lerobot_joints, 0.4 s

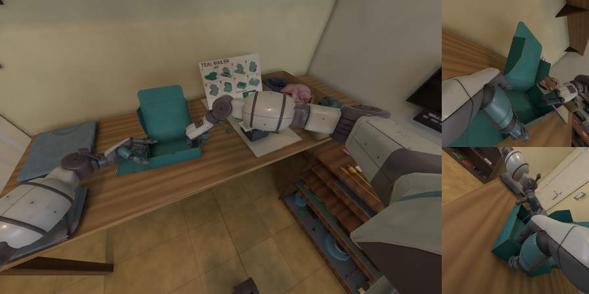R joints 89 52 -72 103 90 -47 -44, 713 -128 44, 20 7 -98, 15 98 10, 5, tips 21 38 153, 25 71 153, 8 56 79. L joints 72 45 -56 84 130 -44 0, 742 83 65, -38 -86 -33, -92 38 5, 76, tips 21 4 154, 21 -130 152, 9 -54 93. Torso joints 403. Base. Camera 211 -33 592, 60 -27 -75, -42 -91 0
{"right_j1.pos": 88.7, "right_j2.pos": 51.9, "right_j3.pos": -72.4, "right_j4.pos": 102.8, "right_j5.pos": 89.7, "right_j6.pos": -46.8, "right_j7.pos": -44.1, "right_grip.pos": 4, "right_thumb_x.pos": 20.8, "right_thumb_y.pos": 37.9, "right_thumb_z.pos": 153.0, "right_index_x.pos": 25.0, "right_index_y.pos": 70.6, "right_index_z.pos": 152.8, "right_middle_x.pos": 8.5, "right_middle_y.pos": 55.5, "right_middle_z.pos": 78.7, "left_j1.pos": 71.5, "left_j2.pos": 44.5, "left_j3.pos": -55.5, "left_j4.pos": 84.3, "left_j5.pos": 129.6, "left_j6.pos": -43.8, "left_j7.pos": -0.3, "left_grip.pos": 64, "left_thumb_x.pos": 21.0, "left_thumb_y.pos": 4.0, "left_thumb_z.pos": 153.7, "left_index_x.pos": 20.8, "left_index_y.pos": -130.1, "left_index_z.pos": 152.3, "left_middle_x.pos": 8.6, "left_middle_y.pos": -54.5, "left_middle_z.pos": 92.8, "t1.pos": 403.3, "forward.pos": 0.0, "left.pos": 0.0, "turn_left.pos": 0.0}

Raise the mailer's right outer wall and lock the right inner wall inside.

{"right_j1.pos": 87.5, "right_j2.pos": 51.5, "right_j3.pos": -72.3, "right_j4.pos": 101.3, "right_j5.pos": 91.4, "right_j6.pos": -46.0, "right_j7.pos": -46.5, "right_grip.pos": 0, "right_thumb_x.pos": 24.7, "right_thumb_y.pos": 68.2, "right_thumb_z.pos": 142.0, "right_index_x.pos": 28.4, "right_index_y.pos": 50.3, "right_index_z.pos": 143.7, "right_middle_x.pos": 8.5, "right_middle_y.pos": 55.1, "right_middle_z.pos": 80.2, "left_j1.pos": 71.7, "left_j2.pos": 44.2, "left_j3.pos": -56.6, "left_j4.pos": 82.8, "left_j5.pos": 129.9, "left_j6.pos": -44.1, "left_j7.pos": 2.5, "left_grip.pos": 51, "left_thumb_x.pos": 22.0, "left_thumb_y.pos": -4.9, "left_thumb_z.pos": 155.4, "left_index_x.pos": 8.7, "left_index_y.pos": -131.3, "left_index_z.pos": 147.8, "left_middle_x.pos": 8.4, "left_middle_y.pos": -54.2, "left_middle_z.pos": 93.5, "t1.pos": 402.0, "forward.pos": 0.0, "left.pos": 0.0, "turn_left.pos": 0.0}
